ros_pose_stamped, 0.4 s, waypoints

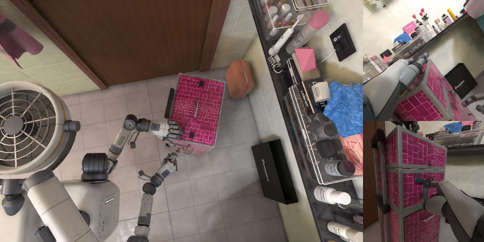R 325 242 544, 19 78 -59, 81 22 55, 0, tips 33 78 95, 29 110 122, 5 41 64, -9 38 58, -22 37 54. L 348 320 721, 62 -13 -77, -76 14 -64, 0, tips 65 -96 80, 23 -80 105, 5 -86 111, -14 -80 105, -31 -69 91. Camera 378 169 1768, 1 21 -98, 100 -2 0
right_pose: {position: {x: 0.3254, y: 0.2420, z: 0.5440}, orientation: {x: -0.452, y: -0.769, z: -0.433, w: 0.128}}
right_gripper: {position: 0.0000}
right_thumb: {thumb_x: 0.0330, thumb_y: 0.0783, thumb_z: 0.0947}
right_index: {index_x: 0.0287, index_y: 0.1100, index_z: 0.1216}
right_middle: {middle_x: 0.0050, middle_y: 0.0405, middle_z: 0.0639}
right_ring: {ring_x: -0.0095, ring_y: 0.0376, ring_z: 0.0583}
right_little: {little_x: -0.0217, little_y: 0.0375, little_z: 0.0544}
left_pose: {position: {x: 0.3481, y: 0.3198, z: 0.7215}, orientation: {x: -0.600, y: 0.725, z: -0.264, w: 0.211}}
left_gripper: {position: 0.0000}
left_thumb: {thumb_x: 0.0646, thumb_y: -0.0956, thumb_z: 0.0799}
left_index: {index_x: 0.0231, index_y: -0.0803, index_z: 0.1048}
left_middle: {middle_x: 0.0046, middle_y: -0.0859, middle_z: 0.1108}
left_ring: {ring_x: -0.0136, ring_y: -0.0796, ring_z: 0.1055}
left_little: {little_x: -0.0313, little_y: -0.0686, little_z: 0.0907}

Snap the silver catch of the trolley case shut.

right_pose: {position: {x: 0.3284, y: 0.2610, z: 0.5558}, orientation: {x: -0.449, y: -0.772, z: -0.431, w: 0.130}}
right_thumb: {thumb_x: 0.0329, thumb_y: 0.0791, thumb_z: 0.0944}
right_index: {index_x: 0.0293, index_y: 0.1105, index_z: 0.1213}
right_middle: {middle_x: 0.0050, middle_y: 0.0406, middle_z: 0.0638}
right_ring: {ring_x: -0.0095, ring_y: 0.0378, ring_z: 0.0582}
right_little: {little_x: -0.0213, little_y: 0.0377, little_z: 0.0547}
left_pose: {position: {x: 0.3479, y: 0.3185, z: 0.7102}, orientation: {x: -0.602, y: 0.728, z: -0.261, w: 0.201}}
left_thumb: {thumb_x: 0.0642, thumb_y: -0.0958, thumb_z: 0.0797}
left_index: {index_x: 0.0230, index_y: -0.0804, index_z: 0.1048}
left_middle: {middle_x: 0.0055, middle_y: -0.0809, middle_z: 0.1118}
left_ring: {ring_x: -0.0126, ring_y: -0.0756, ring_z: 0.1065}
left_little: {little_x: -0.0314, little_y: -0.0685, little_z: 0.0906}
